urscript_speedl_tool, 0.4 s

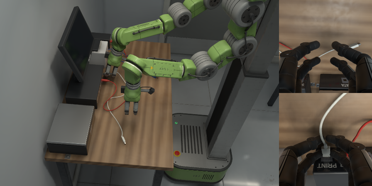R -98 1048 1119, -24 97 1, -5 -1 -100, 1, tips 19 -9 144, 18 8 145, -18 16 147, -18 -13 147. L 20 975 818, 0 100 0, -6 0 -100, 22, tips 18 19 147, 18 -19 147, -18 -18 146, -18 18 146. Base. Camera 1086, 4 73 68, 100 -6 0

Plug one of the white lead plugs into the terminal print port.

speedl(in_tool([-0.025, 0.002, 0.005, 0.03, -0.05, 0.00]), a=5) # right
rq_move(255) # right
set_thumb([0.000, 0.046, -0.025]) # right
set_index([0.000, -0.063, -0.039]) # right
set_middle([0.000, -0.062, -0.036]) # right
set_ring([0.000, 0.063, -0.038]) # right
speedl(in_tool([0.001, 0.000, 0.000, 0.00, 0.00, 0.00]), a=5) # left
rq_move(211) # left
set_thumb([0.000, 0.000, 0.000]) # left
set_index([0.000, 0.000, 0.000]) # left
set_middle([0.000, 0.000, 0.000]) # left
set_ring([0.000, 0.000, 0.000]) # left
set_base([0.000, 0.000, 0.000])
